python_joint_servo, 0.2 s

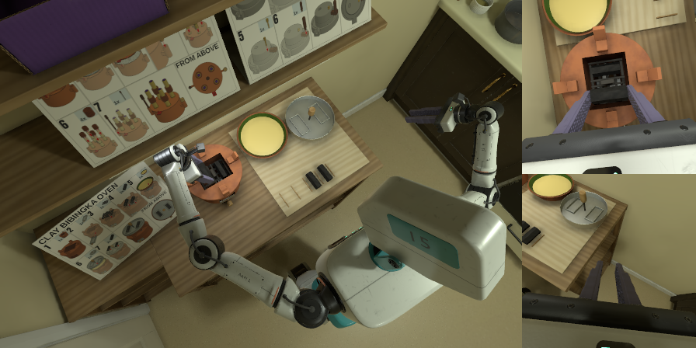R joints -14 53 55 112 -94 96 -26, 393 -493 194, 60 28 -74, 42 -91 -1, 26. L joints 89 36 -73 46 -86 98 -76, 608 306 169, 0 -28 -96, -100 -3 1, 74. Torso joints 385. Base. Camera 180 311 1229, 28 -16 -95, -51 -86 0
right.servo_j([-0.252, 0.932, 0.966, 1.948, -1.646, 1.684, -0.462])
right.gripper.move(0.026)
left.servo_j([1.561, 0.623, -1.282, 0.811, -1.494, 1.713, -1.325])
left.gripper.move(0.074)
torso.move(0.385)
base.move(0.000, 0.000, 0.000)

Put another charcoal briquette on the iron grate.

left.servo_j([1.564, 0.621, -1.285, 0.798, -1.500, 1.712, -1.335])
left.gripper.move(0.064)
